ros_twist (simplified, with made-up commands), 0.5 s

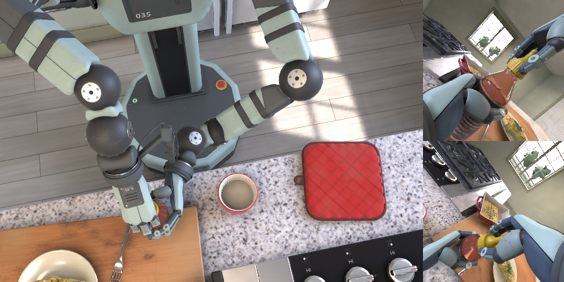R 574 -84 1123, -1 0 -100, 100 8 -1, 28, tips 14 15 105, 19 56 106, 3 57 106, -10 50 103. L 576 -108 1047, 40 -91 12, -92 -40 2, 41, tips 12 -17 103, 18 -75 106, 4 -65 105, -11 -68 102. Camera 736 16 1923, -32 5 -95, 19 98 -2

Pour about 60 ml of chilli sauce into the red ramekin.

right_twist: {linear: {x: -0.009, y: -0.002, z: 0.004}, angular: {x: 0.02, y: -0.01, z: 2.05}}
right_gripper: {position: 0.013}
right_thumb: {thumb_x: 0.000, thumb_y: 0.000, thumb_z: 0.000}
right_index: {index_x: 0.000, index_y: 0.000, index_z: 0.000}
right_middle: {middle_x: 0.000, middle_y: 0.000, middle_z: 0.000}
right_ring: {ring_x: 0.000, ring_y: 0.000, ring_z: 0.000}
left_twist: {linear: {x: 0.000, y: -0.001, z: 0.000}, angular: {x: 0.00, y: 0.00, z: 0.00}}
left_gripper: {position: 0.025}
left_thumb: {thumb_x: 0.003, thumb_y: 0.000, thumb_z: 0.000}
left_index: {index_x: 0.000, index_y: 0.000, index_z: 0.000}
left_middle: {middle_x: 0.001, middle_y: 0.001, middle_z: -0.002}
left_ring: {ring_x: 0.000, ring_y: 0.000, ring_z: 0.000}
